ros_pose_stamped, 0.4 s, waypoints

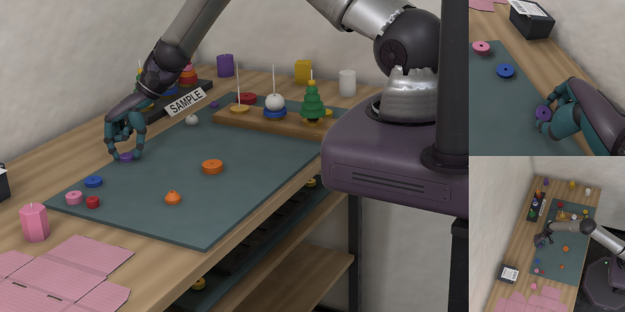R 683 1 865, -8 15 -98, 87 49 0, 16, tips 15 25 124, 15 68 126, 7 44 70, -10 40 61, -21 39 55. Base. Camera -330 1080 1504, 51 -75 -41, -84 -54 -7
pose: {position: {x: 0.6827, y: 0.0012, z: 0.8655}, orientation: {x: -0.503, y: -0.860, z: -0.044, w: 0.075}}
gripper: {position: 0.0157}
thumb: {thumb_x: 0.0154, thumb_y: 0.0250, thumb_z: 0.1243}
index: {index_x: 0.0155, index_y: 0.0679, index_z: 0.1257}
middle: {middle_x: 0.0065, middle_y: 0.0436, middle_z: 0.0696}
ring: {ring_x: -0.0097, ring_y: 0.0400, ring_z: 0.0613}
little: {little_x: -0.0213, little_y: 0.0390, little_z: 0.0554}
base: {forward: 0.0000, left: 0.0000, turn_left: 0.000}

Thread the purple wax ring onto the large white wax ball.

pose: {position: {x: 0.6771, y: -0.0076, z: 0.8839}, orientation: {x: -0.503, y: -0.860, z: -0.044, w: 0.075}}
gripper: {position: 0.0011}
thumb: {thumb_x: 0.0153, thumb_y: 0.0304, thumb_z: 0.1234}
index: {index_x: 0.0163, index_y: 0.0626, index_z: 0.1248}
middle: {middle_x: 0.0066, middle_y: 0.0446, middle_z: 0.0667}
ring: {ring_x: -0.0097, ring_y: 0.0410, ring_z: 0.0597}
little: {little_x: -0.0211, little_y: 0.0400, little_z: 0.0544}
base: {forward: -0.0001, left: 0.0000, turn_left: 0.000}
